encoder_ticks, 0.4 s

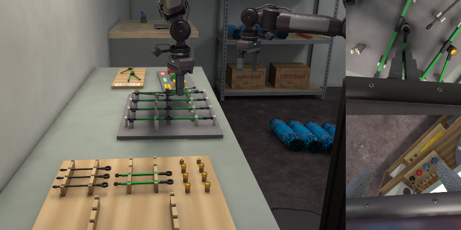R joints -17 5 -15 114 1 -97 14, 352 -149 81, 0 0 -100, 0 100 0, 110. L joints 65 42 -98 93 -66 -19 18, 428 192 59, 0 0 -100, 87 -49 0, 4. Torso joints 818. Base. Camera -298 1130 412, 59 -73 -35, -78 -63 0
1858,2103,1877,3350,2063,944,2212,110,2792,2529,932,3102,1301,1830,2256,4,818,0,0,2048

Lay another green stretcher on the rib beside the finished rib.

1858,2103,1877,3350,2063,944,2212,110,2785,2526,929,3092,1310,1828,2248,0,818,0,0,2048
